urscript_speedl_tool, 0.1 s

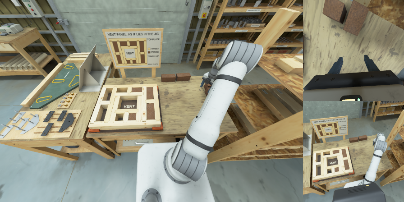R 448 598 600, -1 100 -1, 51 0 -86, 67. Base. Head -2 52. Camera 718, 0 79 62, 100 0 0

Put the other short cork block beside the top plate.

speedl(in_tool([0.247, -0.006, 0.006, 0.01, -0.02, 1.08]), a=5)
rq_move(101)
set_base([0.000, 0.000, 0.00])
set_head([0.00, 0.00])
